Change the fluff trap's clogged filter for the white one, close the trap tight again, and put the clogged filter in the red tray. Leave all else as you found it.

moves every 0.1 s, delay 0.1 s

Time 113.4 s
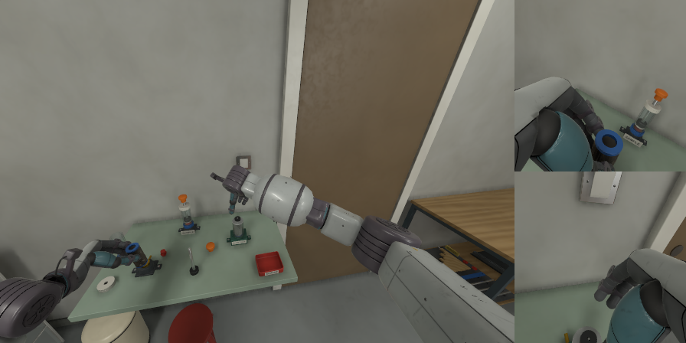C525 R478618417470594514545501589069t521514654i533603655m509603655e579586327 L398621351549563560577501436028t521468653i529418654m506422654e376644200

R507466477509498519500 L554495514500503500500
R508467475508498518500 L555497513500503500500e514513534
R507472476507498516500 L555499513500503500500e516513535
R505476480506498515500 L554500514500503500500e520514536
R503482485505498512500 L554500514500503499500e525514536
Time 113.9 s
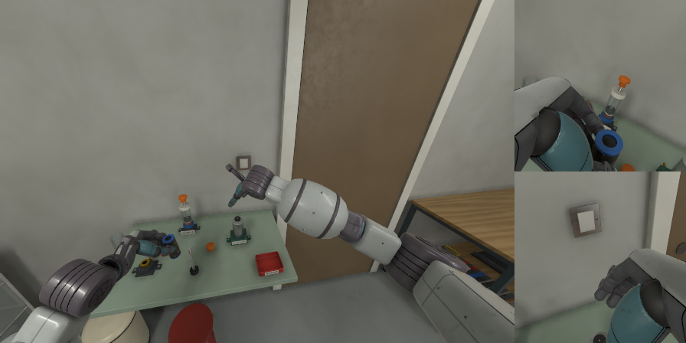C524 R480601406443578526542500591070t521513654i533603655m509604655e598593319 L425619358552564557574501432028t521468653i529418654m506422654e381650218

R503488489504499508500 L554500514500503499500e527514536
R501493494502499504500 L554500513500503500500e530513535
L554501513500503500500e532512535
L554499514500503500500e534510534
L554502514500503500500t502485496i500509498m500504499e535509531
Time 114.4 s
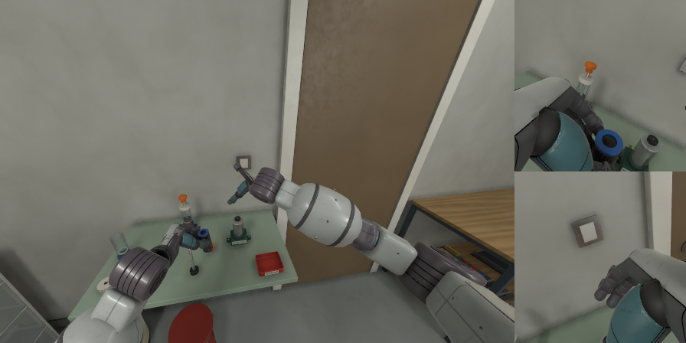C525 R481595402436571529540500592070t521513654i533603655m509604655e604596314 L454618365555563555570501429028t521468653i529418654m506422654e396657236

L553507513500503500500e535509524
L551515512500503499500e534509516
L546524512500503499500e530509506
R500499500 L542532511500503500500e526508498
L539538510500503500500e522507492
